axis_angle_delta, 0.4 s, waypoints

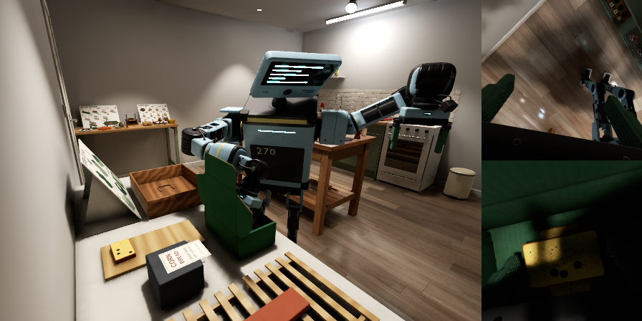R 551 -68 38, 33 -27 -90, -61 -79 1, 104. L 375 466 318, 0 0 -100, 0 -100 0, 110. Base. Camera 1191 139 488, -91 -27 -30, -29 96 1

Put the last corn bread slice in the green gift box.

right position: -0.1 0.1 1.5; rotation: 0.21 -0.42 0.88 0.1
left position: 0.0 0.0 0.0; rotation: -0.13 0.98 0.14 0.1
base: 0.0 0.0 0.0
